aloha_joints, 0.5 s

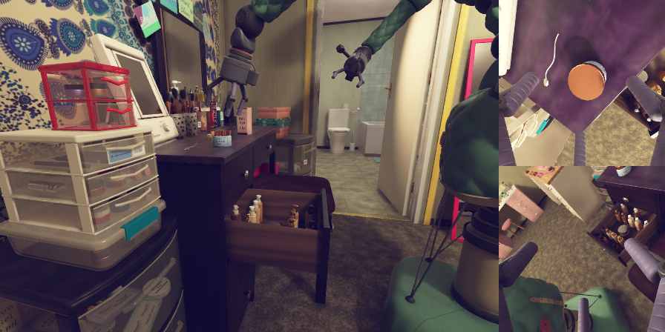R joints 8 20 21 98 52 64 52, 494 -44 532, -2 91 -41, 100 -2 -9, 102. L joints 18 54 -13 74 151 -41 -13, 714 427 406, 32 12 -94, -15 -97 -17, 102. Torso joints 103. Camera 234 964 423, 57 -78 -24, -81 -59 -2
[0.306, 0.951, -0.228, 1.297, 2.635, -0.709, -0.224, 1.00, 0.148, 0.345, 0.358, 1.717, 0.903, 1.113, 0.911, 1.00, 0.103]

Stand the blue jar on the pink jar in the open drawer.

[0.333, 1.028, -0.208, 1.233, 2.628, -0.661, -0.230, 0.87, 0.148, 0.345, 0.358, 1.717, 0.903, 1.113, 0.911, 1.00, 0.103]
